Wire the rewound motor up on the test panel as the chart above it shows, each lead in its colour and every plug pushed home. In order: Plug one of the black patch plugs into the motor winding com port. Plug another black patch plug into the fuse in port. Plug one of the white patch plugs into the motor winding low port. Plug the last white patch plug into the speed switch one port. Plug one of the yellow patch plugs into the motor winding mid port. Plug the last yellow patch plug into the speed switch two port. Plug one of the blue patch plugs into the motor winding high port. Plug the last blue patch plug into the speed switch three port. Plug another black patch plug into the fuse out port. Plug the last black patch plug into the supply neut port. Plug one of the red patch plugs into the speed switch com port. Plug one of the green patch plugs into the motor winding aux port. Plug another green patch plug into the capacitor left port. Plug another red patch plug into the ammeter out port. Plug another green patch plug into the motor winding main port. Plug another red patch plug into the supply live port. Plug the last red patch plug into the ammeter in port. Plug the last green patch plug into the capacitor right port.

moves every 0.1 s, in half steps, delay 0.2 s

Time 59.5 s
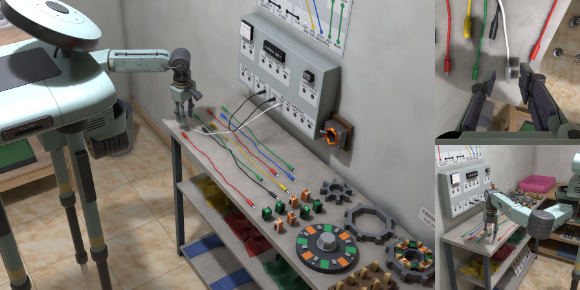C538 R471796662505600505435507424041e378739652

R505534495
R504530499e500508502
R502526502
R500518502
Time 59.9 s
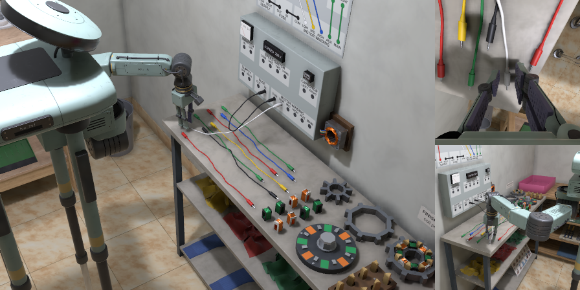C538 R471801661505600505436507424022e378741652

R500510500
R500504500
R500504500500500500481
hold
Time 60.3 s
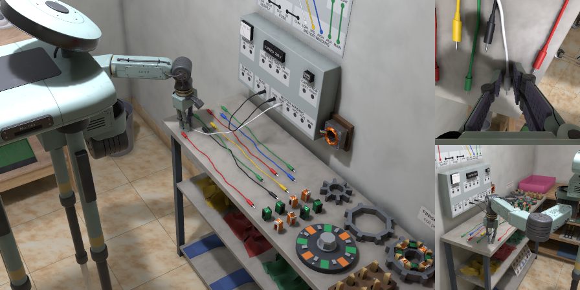C538 R472804661505600505436507424019e378742653

hold
hold
hold
hold
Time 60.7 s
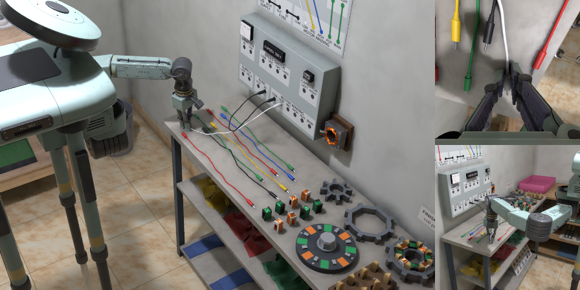C538 R471804661504600505436507424011e379742653

hold
hold
R504486499500502500500
R508470499500506500500
R520454497502518500500
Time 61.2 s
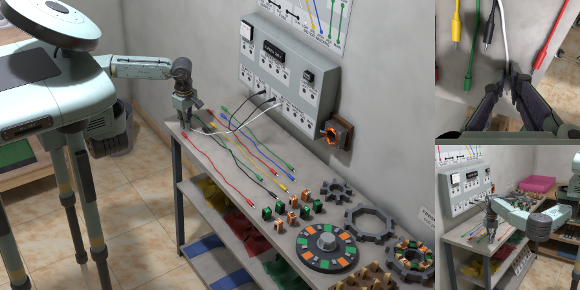C538 R472804661504600505436507424010e379742653

R531448493504532497500
R547444491504544497500
R557438491506552499500e547472513
R559436491506554499500e554468512
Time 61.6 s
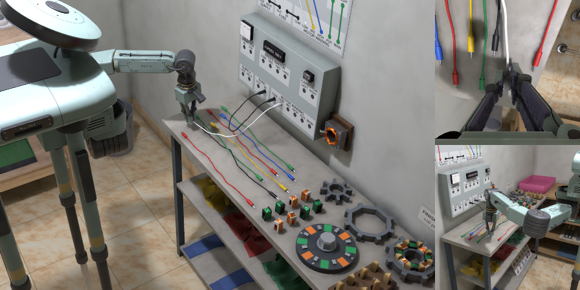C538 R478793660507600506421509439010e383739654

R561436490508556499500e552470510
R561436490508556499500
R561438490508556499500
R563438490508556499500
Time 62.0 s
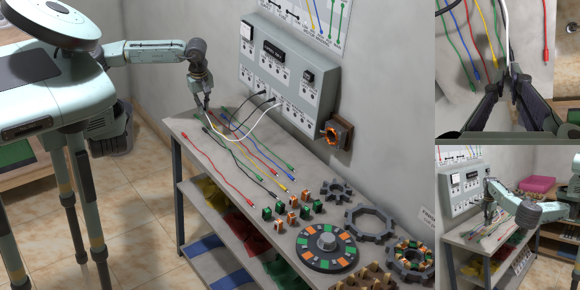C538 R489782658510599508406511469010e392734656

R561440490510556500500
R561436488510556500500e561472501
R561438488510556500500e560470497
R563436488508556501500
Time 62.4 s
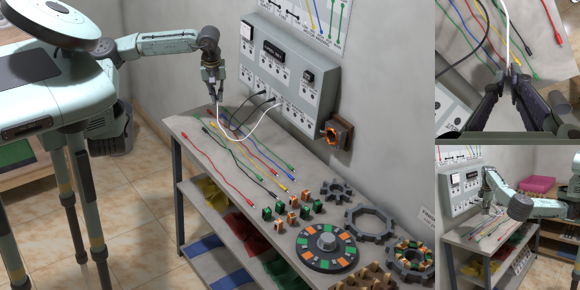C538 R501769656513599509401512509010e404730658

R563436488509556503500
R563434488509554505500
R565434488509554505500
R561436488507554507500e576468478
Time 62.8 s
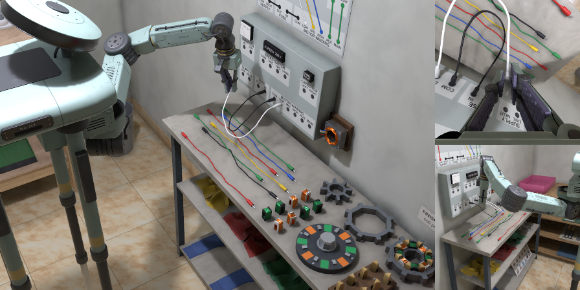C538 R514756654515599509412509547010e417724657

R559438489505552507500e577468474
R554448494503544508500e571474473
R546460499501534508500e567482473
R537474504501522506500e549484476
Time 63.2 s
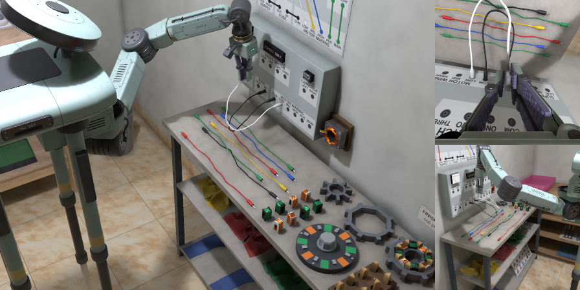C538 R526743652513599508435502576010e434718653

R528486508500512502500
R515496506
hold
hold
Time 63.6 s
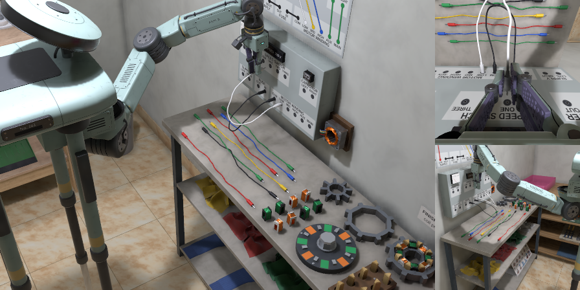C538 R533738653510599506446500584010e445715648

hold
R509500507
R518500513
R521502515
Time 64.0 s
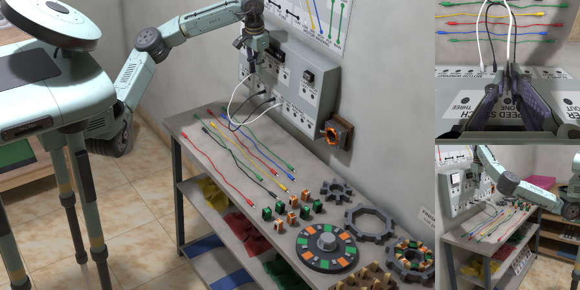C538 R534738653511599506446500584010e446715648

R518500513502500498500
R513496508507500491500
R509494507512500484500
R509494507516500475500
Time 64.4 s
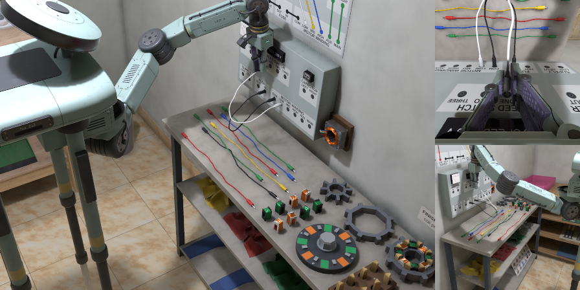C538 R538738656512599508446500584010e449715647

R513498506516500473500e452504520
R518498509513500478500e468502513
R522498513506500487500
R518498509503500491500
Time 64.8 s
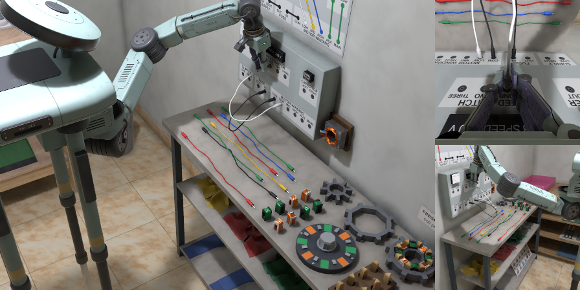C538 R539738656525596516446500584011e442716649

R513500508
R505500503
R498500500
R498500498
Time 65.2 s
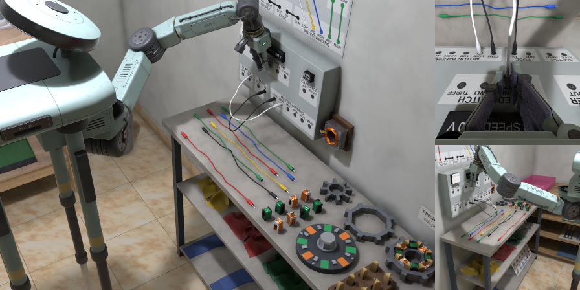C538 R540738657528594518446500584010e440716650

hold
hold
hold
R498498498500500500510
R498498498500500500508
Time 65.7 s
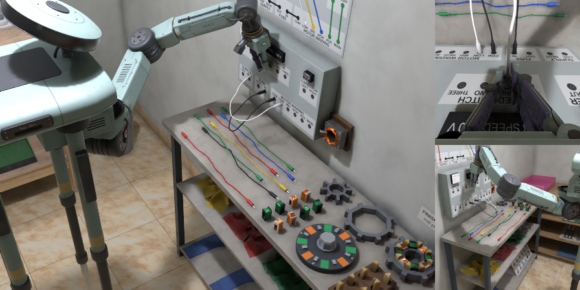C538 R540738657529594518446501584010e439717651

hold
hold
R500502500
R491506495500502500500
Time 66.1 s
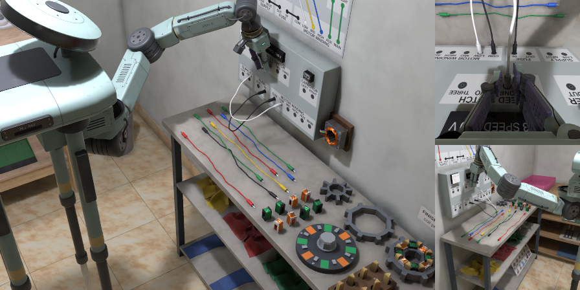C538 R540737657529594518446501584019e439717651

R484508490
R482510491
R485508492500500502500
R491506495
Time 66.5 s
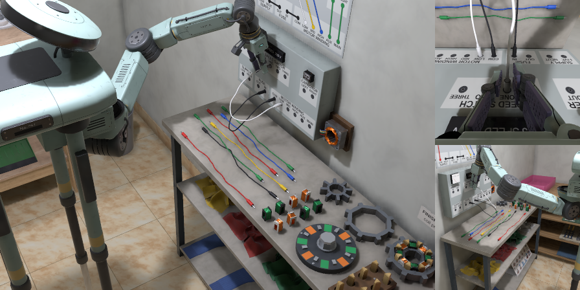C538 R537739655530594518447500585019e437718652

hold
hold
R500500500500500500490
hold
hold
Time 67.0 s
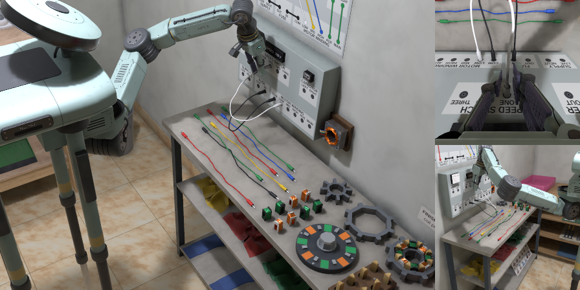C538 R536740655529594518447500585019e436718652

hold
R502500500
R507500505
R513500508
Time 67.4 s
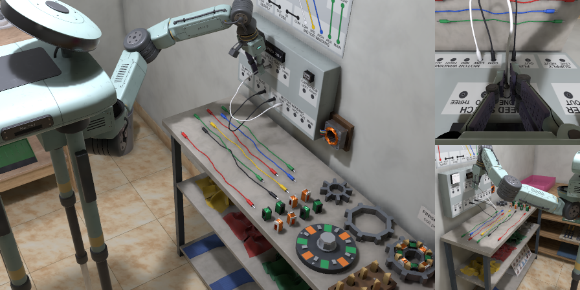C538 R536740655529594518447500584008e436718652

R520500511
R524500512e513494494
R518502511
R518502511
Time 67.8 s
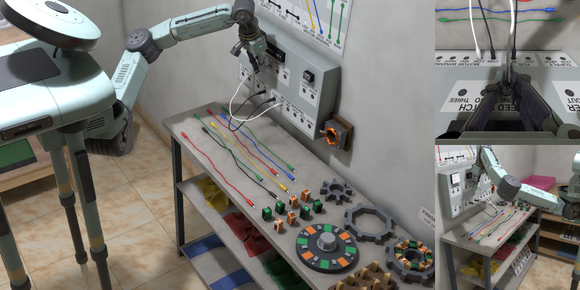C538 R537739656528594518446500584009e437718652

hold
hold
R513502508
R509502505
